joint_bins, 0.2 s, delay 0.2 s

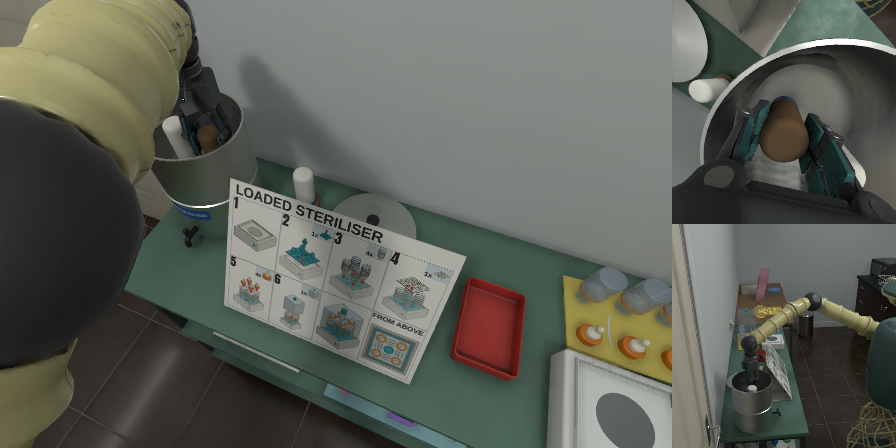R joints 121 -2 48 64 -42 -73 18, 871 137 240, 0 -1 -100, -47 88 -1, 47. Torso joints 583. Camera 537 -348 715, 49 28 -83, 49 -87 0

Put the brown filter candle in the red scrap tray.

122 132 140 127 116 120 49 84 129
